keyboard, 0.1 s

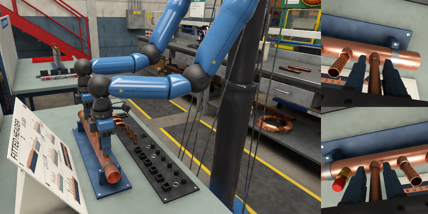R -307 445 930, 0 100 0, 46 0 -89, 32. L -182 444 684, 0 100 0, 46 0 -89, 32. Base. Camera 555, 1 38 92, 100 -2 0

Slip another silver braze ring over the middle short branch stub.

R> d15 r4 w10 L> d12 r3 w5
